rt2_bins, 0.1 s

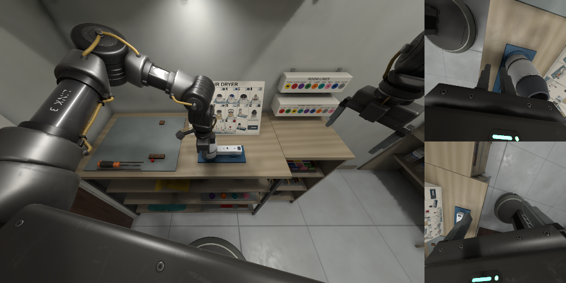R 485 -311 341, 0 0 -100, -73 -69 0, 110. L 481 128 133, 0 0 -100, 98 22 0, 21. Base. Camera 126 16 640, 64 14 -76, 21 -98 0

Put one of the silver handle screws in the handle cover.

0 128 128 128 128 128 128 0 127 147 125 128 128 128 205 128 128 128
